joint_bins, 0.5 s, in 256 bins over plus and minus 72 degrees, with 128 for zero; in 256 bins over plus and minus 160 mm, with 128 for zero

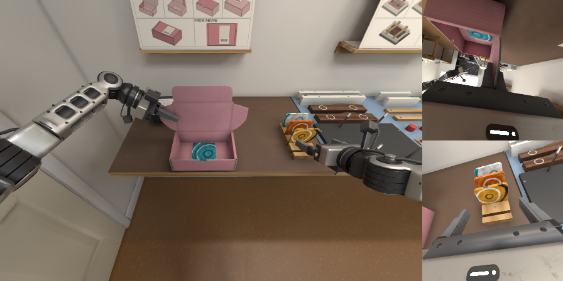R joints 58 84 -92 123 -7 -38 -85, 466 -347 96, 87 2 -50, 2 -100 0, 110. L joints 60 34 -53 63 112 -75 -75, 555 124 133, 1 -82 -57, 100 1 1, 3. Torso joints 468. Base. Head 0 47. Camera 120 0 481, 68 0 -73, 0 -100 0

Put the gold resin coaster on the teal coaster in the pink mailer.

128 114 129 110 129 132 128 255 128 128 128 128 128 128 128 0 128 128 128 128 128 128
